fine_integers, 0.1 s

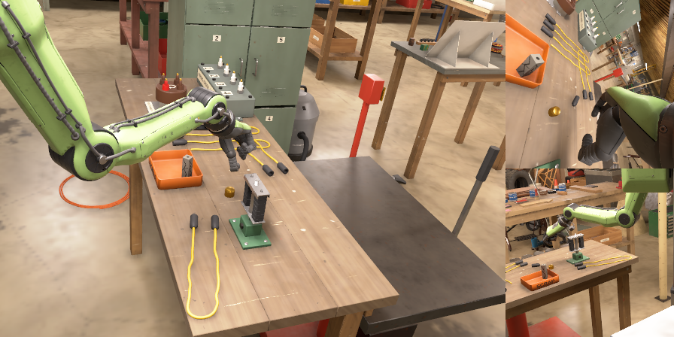R 612 -215 120, 18 -38 -91, 91 41 1, 23, tips 16 21 106, 17 73 108, 6 43 74, -10 41 66. Base. Camera -194 -836 705, 70 51 -50, 64 -76 12
61158,-21463,11985,14953,23138,-3218,2266,1636,2056,10642,1680,7300,10788,604,4346,7415,-1002,4064,6565,0,0,0

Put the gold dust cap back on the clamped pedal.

62689,-18983,8832,12317,23156,-3392,2229,1640,2040,10658,1628,7280,10780,607,4362,7358,-1000,4035,6538,1,0,-1
